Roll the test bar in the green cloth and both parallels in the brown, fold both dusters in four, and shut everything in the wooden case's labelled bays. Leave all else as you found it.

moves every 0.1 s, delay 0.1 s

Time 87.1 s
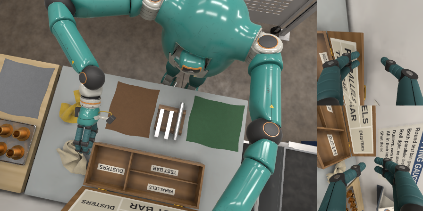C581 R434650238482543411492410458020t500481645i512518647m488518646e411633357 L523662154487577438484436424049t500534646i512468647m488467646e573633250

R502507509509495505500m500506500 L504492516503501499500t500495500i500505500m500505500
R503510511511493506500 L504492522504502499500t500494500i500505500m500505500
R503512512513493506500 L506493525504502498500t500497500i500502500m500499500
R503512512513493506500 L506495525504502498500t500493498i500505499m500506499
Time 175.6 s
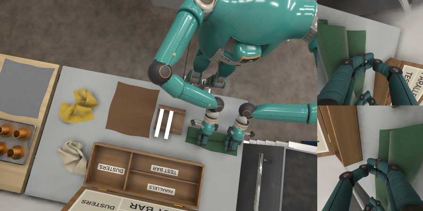C581 R548728237485563424512577562000t500500643i512501645m488501645e496656306 L583727231485563424488423438000t500502643i512500644m488501645e657654273

R503493510507500498500 L502493510507500499500
R503498514508500498500 L503497514508500498500
R503499516509500499500 L503499516509500498500t500482490i500511494m500513492
R503499517509500499500t500510494i500493496m500493496 L503499517509500498500t500488494i500506497m500507496
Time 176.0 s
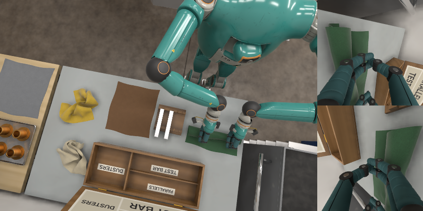C581 R549724241486570430514571569000t500500643i512501645m488501645e494651307 L584724235486570430486429431000t500502643i512500644m488501645e659650273

R503502516509500498500t500505497i500497499m500497499 L503502516509500498500t500495497i500501499m500502498e501492501
R503505514508500498500t500501499i500500499m500501500 L503505514508500498500t500501500i500496501m500498500e500494500
R502507511507500499500t500498500i500503501m500503501 L503507511507500499500t500503500i500496501m500498500
R501509509506500499500t500498500 L502509509505500499500i500496501
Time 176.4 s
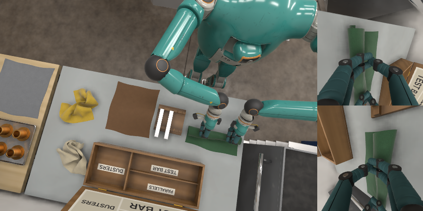C581 R551725249488579440515561578000t500498644i512504645m488504645e493649308 L585725242488580441484439422000t500504644i512497645m488498646e660647274

R501506506 L501507506504500499500m500499500
R501506504502500500500 L501506505i500498501
R501504502502500500500t500505498i500498499m500498499 Lt500496498i500503499m500504499
R500503501t500514493i500491496m500491496 Lt500487493i500510495m500511495
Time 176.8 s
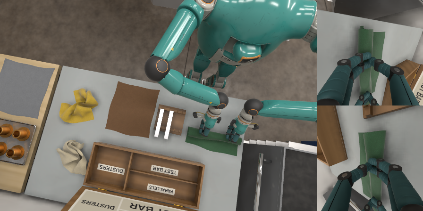C581 R551727251489582444516557581000t500497644i512504645m488504645e493649308 L586727245489582444483443419000t500505643i512495645m488498645e660647274

Rt500522486i500485492m500485492 Lt500479488i500517492m500518491
Rt500522487i500484492m500484492 Lt500479488i500516492m500518491
Rt500520487i500485492m500485492 Lm500517491
hold
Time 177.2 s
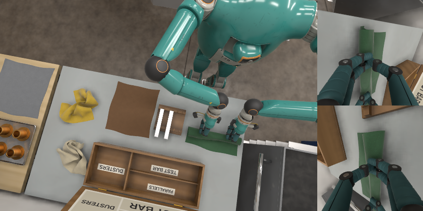C581 R551728251489583445516556581000t500501642i512502644m488502644e493649308 L586727245489582445483443419000t500501642i512498644m488500645e660648274

Rt500519488i500485492m500485492 Li500515492m500517491
hold
hold
Lm500517490
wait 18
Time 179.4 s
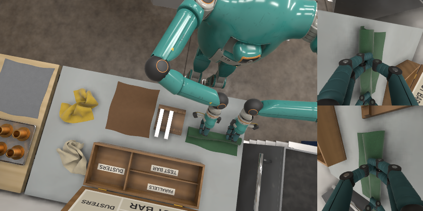C581 R551728251489583445516556581000t500501643i512502644m488502644e493649308 L586727245489582445483443419000t500501642i512498644m488501645e660648274

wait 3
R500502498 L499502499501500500500
R500503497 L498503498501499500500
R500504498 L498504498
R500504499 L499506499
R500504499501500499500
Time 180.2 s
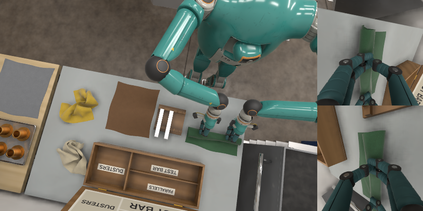C581 R551728250489582445516557581000t500501643i512501644m488502644e493650307 L585728244489583445484444419000t500501642i512499644m488501645e659648273

L500506500
hold
hold
Ri500487493m500486493
